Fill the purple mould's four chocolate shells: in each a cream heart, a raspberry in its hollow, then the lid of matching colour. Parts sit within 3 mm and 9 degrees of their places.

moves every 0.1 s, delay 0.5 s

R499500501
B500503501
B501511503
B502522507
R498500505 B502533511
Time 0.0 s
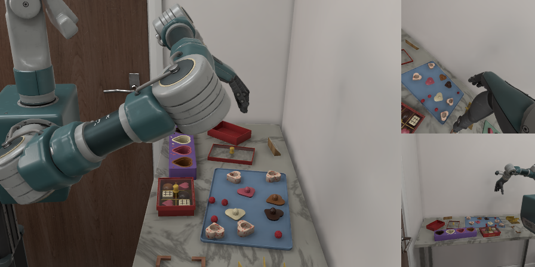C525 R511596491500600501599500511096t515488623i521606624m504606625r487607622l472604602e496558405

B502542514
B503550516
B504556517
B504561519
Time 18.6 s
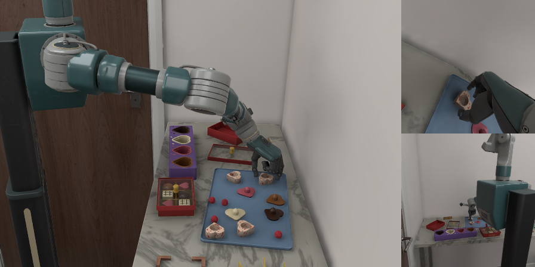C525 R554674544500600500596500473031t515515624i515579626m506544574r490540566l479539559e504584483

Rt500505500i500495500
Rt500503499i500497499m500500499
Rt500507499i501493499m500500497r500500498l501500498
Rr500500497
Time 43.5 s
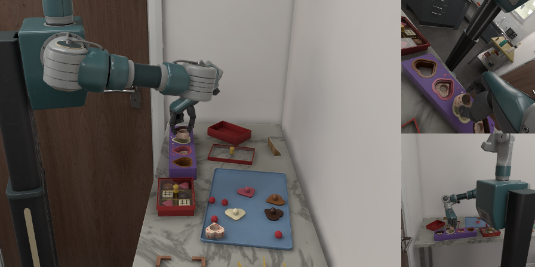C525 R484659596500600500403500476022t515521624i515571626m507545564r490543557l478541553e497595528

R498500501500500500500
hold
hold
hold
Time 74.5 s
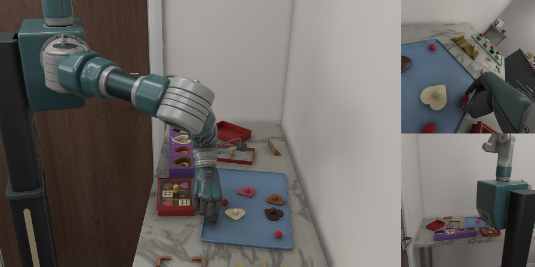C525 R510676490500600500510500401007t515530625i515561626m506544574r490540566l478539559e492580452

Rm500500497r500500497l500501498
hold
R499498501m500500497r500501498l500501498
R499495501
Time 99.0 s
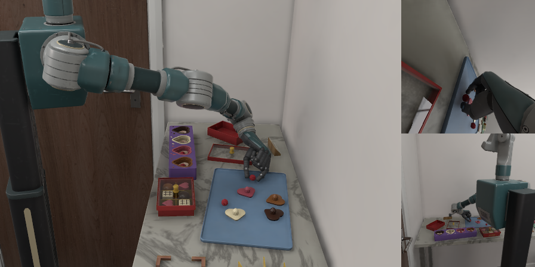C525 R544677548471574440590500456013t515528624i515568625m507544564r490542558l478541553e496598527

R498487500503497499500r500500502e508492486
R498487500505495497500m500500502l500500502
R498489499508492496500m500500502r500499501l501500501
R498493499510490495500r500499501l501500501
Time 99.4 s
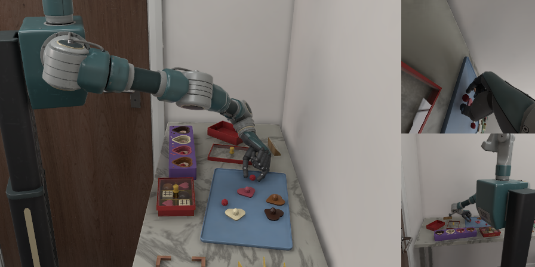C525 R544676548471574440590500456017t515525624i515569625m507544570r490541563l478540556e496598526

R498496499511490496500m499500502
R498497499511490496500l500499501
R497496499512490496500
R497496499512489497500
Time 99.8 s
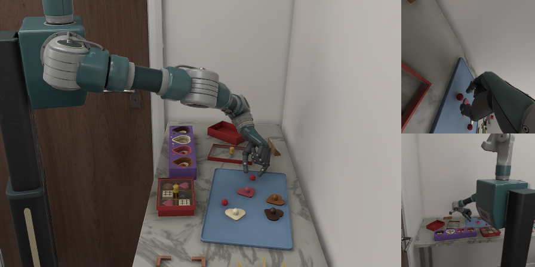C525 R544671547478579443593500463017t515525624i515570625m507544572r490541565l478540558e501592516

R498497498511489498500
R499497498511490498500
R499497499512490498500
R498497499512490499500
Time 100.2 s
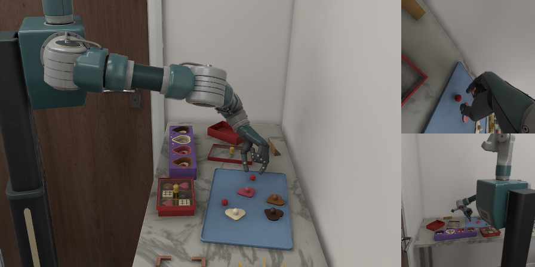C525 R544670547490589456597500478017t515525624i515570625m506544574r490540566l478539559e504587503

R498497498512489499500
R499497498512489499500
R499497498512490500500
R499498498511490501500
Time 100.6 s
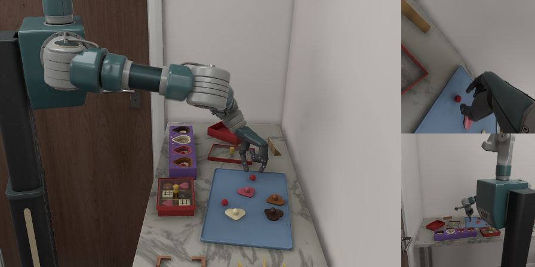C525 R543669547498596471600500493017t515525624i515570625m506544574r490540566l478539559e504584490

R499498498510491501500
R499498499508493501500
hold
R499500500501499500500
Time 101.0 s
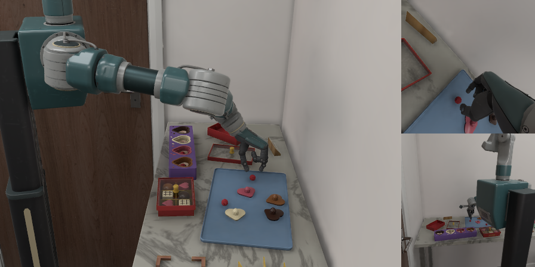C525 R543668547501599488600500509017t515525624i515570625m506544574r490540566l478539559e502583476

hold
hold
hold
hold
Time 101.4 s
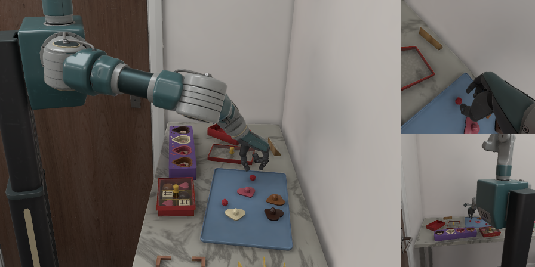C525 R543668546500600499598500519017t515525624i515570625m506544574r490540566l478539559e500582469

R499500500504501501500
R499501499508501501500
R499502498511501501500
R499503497513501502500
R499504497515502502500
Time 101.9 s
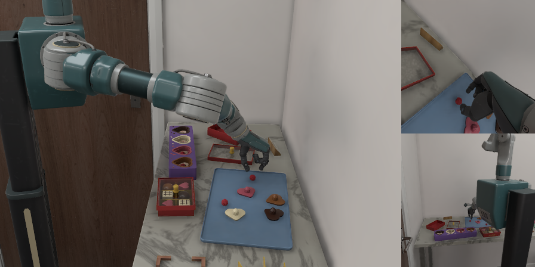C525 R543668546500600500598500519017t515525624i515570625m506544574r490540566l478539559e500583469

R499504498515502502500
R498503499514502501500
R498504498514502501500
R499504498515501501500
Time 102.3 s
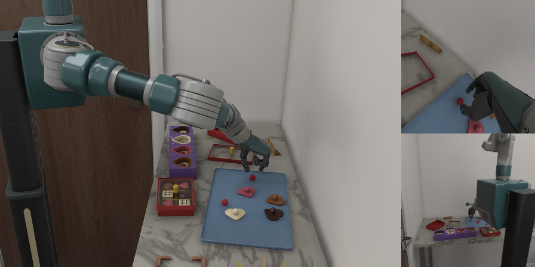C525 R543669546497599515598500518017t515525624i515570625m506544574r490540566l478539559e497585462

R499504498515501501500
R499505498514502501500
R498505498514502501500
R498504499512501501500e486519490
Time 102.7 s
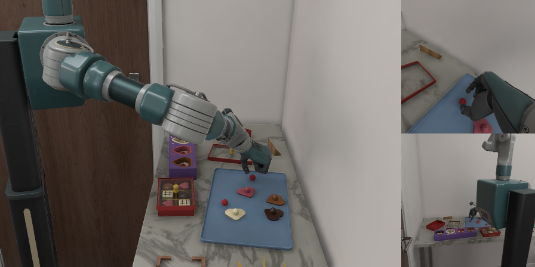C525 R543670546495593536599500515017t515525624i515570625m506544574r490540566l478539559e493590455

R499504498510501501500e488517493
R499506499e492514497
R499508500t500501500i500498500e495511500
R498507502e497509502
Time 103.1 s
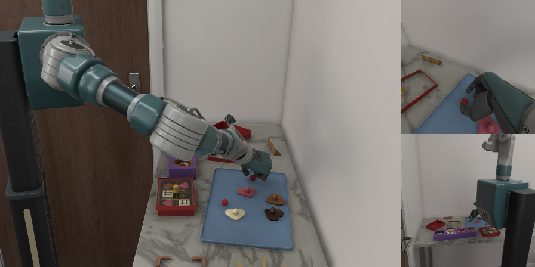C525 R543672546493583555599500512017t515525624i515570625m506544574r490540566l478539559e487596450

R498505502t500506499i500494499m500500497r500500498l501500498e497507501
Rt500499500i499500500m501500500r500500501l501500500
R499500500t500503500i500496499m501500500r500500499
Rt500498501i500501501m500500502r500500501
